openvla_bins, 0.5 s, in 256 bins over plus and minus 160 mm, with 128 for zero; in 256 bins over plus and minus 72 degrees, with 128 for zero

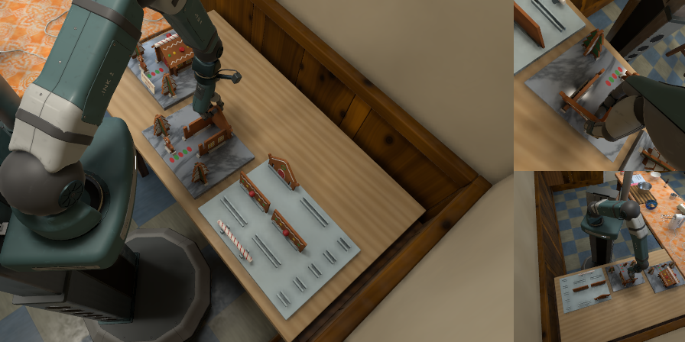R -124 -186 1065, 31 15 94, -66 74 10, 0, tips 20 35 124, 19 50 107, 6 44 68. Base. Camera 998, 8 -45 -89

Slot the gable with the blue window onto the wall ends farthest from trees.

129 136 139 128 128 129 0 128 128 128 128 128 128 128 128 128 128 128 128
